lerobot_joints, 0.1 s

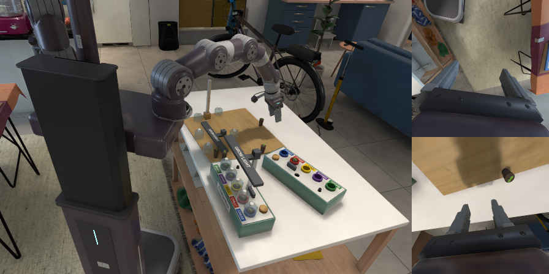R joints 35 74 4 55 -17 31 39, 534 -560 110, 15 -28 -95, 88 48 -1, 49. L joints 45 22 15 101 0 42 -45, 337 462 295, 0 0 -100, 0 100 0, 94. Torso joints 836. Base. Camera -691 -436 803, 80 14 -58, 21 -97 6
{"right_j1.pos": 35.0, "right_j2.pos": 74.3, "right_j3.pos": 4.4, "right_j4.pos": 54.8, "right_j5.pos": -16.7, "right_j6.pos": 30.7, "right_j7.pos": 39.3, "right_grip.pos": 52, "left_j1.pos": 44.8, "left_j2.pos": 21.8, "left_j3.pos": 15.1, "left_j4.pos": 101.2, "left_j5.pos": -0.1, "left_j6.pos": 41.9, "left_j7.pos": -44.7, "left_grip.pos": 100, "t1.pos": 835.5, "forward.pos": 0.0, "left.pos": 0.0, "turn_left.pos": 0.0}

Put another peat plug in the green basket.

{"right_j1.pos": 29.5, "right_j2.pos": 76.9, "right_j3.pos": 3.8, "right_j4.pos": 51.4, "right_j5.pos": -17.8, "right_j6.pos": 31.3, "right_j7.pos": 42.6, "right_grip.pos": 52, "left_j1.pos": 44.8, "left_j2.pos": 21.7, "left_j3.pos": 15.1, "left_j4.pos": 101.3, "left_j5.pos": 0.0, "left_j6.pos": 41.9, "left_j7.pos": -44.8, "left_grip.pos": 100, "t1.pos": 835.5, "forward.pos": 0.0, "left.pos": 0.0, "turn_left.pos": 0.0}
